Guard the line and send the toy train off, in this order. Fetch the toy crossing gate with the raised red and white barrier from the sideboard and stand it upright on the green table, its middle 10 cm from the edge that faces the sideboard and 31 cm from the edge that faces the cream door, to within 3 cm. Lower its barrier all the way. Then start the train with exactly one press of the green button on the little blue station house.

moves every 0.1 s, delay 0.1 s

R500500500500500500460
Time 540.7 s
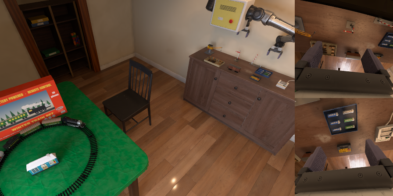C542 R827723665500600500569500427094e808639595 L774703753500600500569500427094e718657813

R500505505501500499460
R500512513504500496460
R500522524506500494500
R501529531508500491500
R501533536510500490460
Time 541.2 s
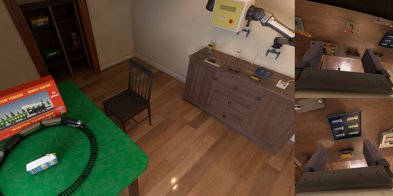C542 R827730672506600506569500427081e806648596 L774703753500600500569500427094e718657813

R500535537510500489460
R501536535510500490463
R501539532509500491500
R501541527507499492500
R500541522506499493500
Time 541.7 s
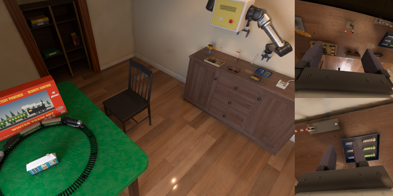C542 R828749689523595522569500427036e795675605 L774703753500600500569500427094e718657813

R500535517505500495500
R500527511504500496500
R500516506
hold
hold
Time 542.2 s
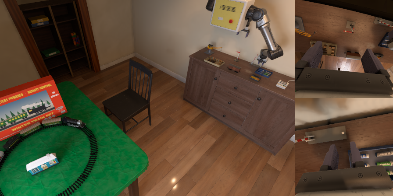C542 R828763696529591528569500428030e788687613 L773703753500600500569500427094e718657813

hold
hold
R507507507
R514515513
R516519516
R513519513
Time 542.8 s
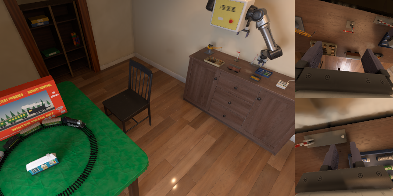C542 R831766699529591528569500428030e788690617 L774703753500600500569500427094e718657813

R510518510
R507515508
R504509504
hold
hold
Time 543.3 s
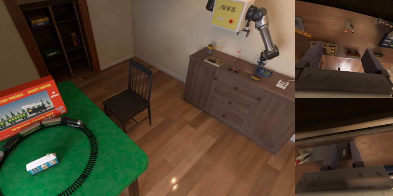C542 R835774704529591528569500428030e789694626 L774703753500600500569500427094e718657813

hold
R500500500500500500470
hold
hold
hold
hold
